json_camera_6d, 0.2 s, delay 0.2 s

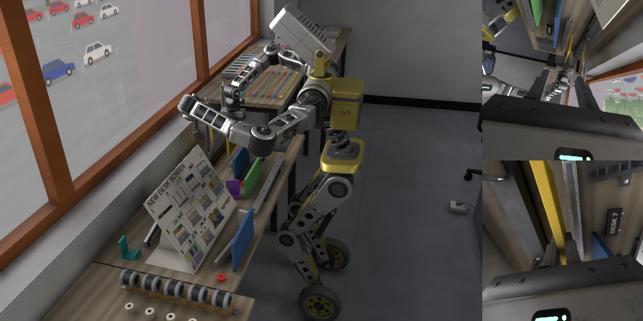R -33 -137 2130, 4 87 49, 96 11 -27, 11. L -123 -151 1686, 27 18 95, -95 -12 29, 48. Base. Camera 1055, -4 -87 -50
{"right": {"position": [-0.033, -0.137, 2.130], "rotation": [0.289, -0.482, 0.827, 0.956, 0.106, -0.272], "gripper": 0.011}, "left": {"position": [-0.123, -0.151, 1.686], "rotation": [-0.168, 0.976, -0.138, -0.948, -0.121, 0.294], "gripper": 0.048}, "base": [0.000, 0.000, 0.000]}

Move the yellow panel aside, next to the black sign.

{"right": {"position": [-0.024, -0.171, 2.100], "rotation": [0.297, -0.488, 0.821, 0.954, 0.110, -0.280], "gripper": 0.000}, "left": {"position": [-0.123, -0.151, 1.686], "rotation": [-0.170, 0.976, -0.137, -0.947, -0.124, 0.296], "gripper": 0.048}, "base": [0.000, 0.000, 0.000]}
